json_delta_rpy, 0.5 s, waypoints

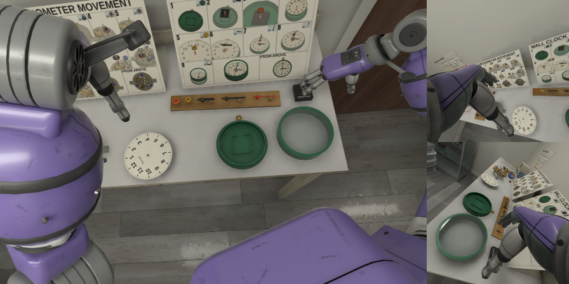R 446 -433 154, -2 -1 -100, 62 79 -2, 96, tips 15 -12 123, 23 106 124, 6 106 125, -10 40 66. L 581 20 438, 0 0 -100, -100 0 0, 96, tips 15 12 123, 21 -106 124, 4 -106 125, -13 -107 122. Base. Camera 296 -24 777, 31 -12 -94, -55 -83 -8

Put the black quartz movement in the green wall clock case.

{"right": {"position": {"x": 8.8, "y": 16.9, "z": -30.9}, "rotation": {"roll": 0.4, "pitch": -1.0, "yaw": 8.2}, "thumb": {"thumb_x": -0.1, "thumb_y": 0.4, "thumb_z": 0.1}, "index": {"index_x": -0.1, "index_y": 0.1, "index_z": 0.0}, "middle": {"middle_x": 0.1, "middle_y": 0.0, "middle_z": 0.0}, "ring": {"ring_x": 0.0, "ring_y": 0.0, "ring_z": -0.1}}, "left": {"position": {"x": -0.2, "y": 0.0, "z": 0.3}}, "base": {"forward": 0.0, "left": 0.3, "turn_left": 0.0}}
